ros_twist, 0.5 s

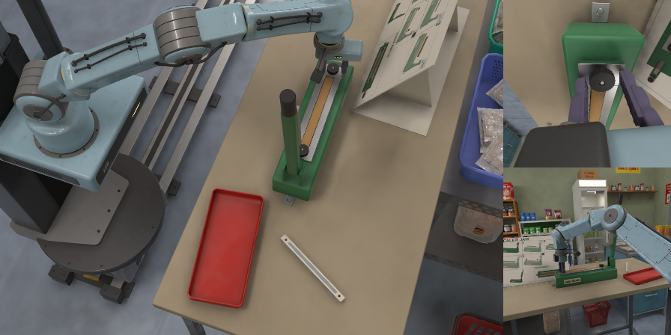R 643 302 89, 0 0 -100, 97 24 0, 37. Base. Camera 823 -598 1329, -18 42 -89, 94 34 -3

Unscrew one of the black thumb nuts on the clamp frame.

twist: {linear: {x: 0.011, y: 0.032, z: 0.000}, angular: {x: 0.01, y: 0.01, z: -1.96}}
gripper: {position: 0.037}
cmd_vel: {linear: {x: 0.000, y: 0.000}, angular: {z: 0.000}}
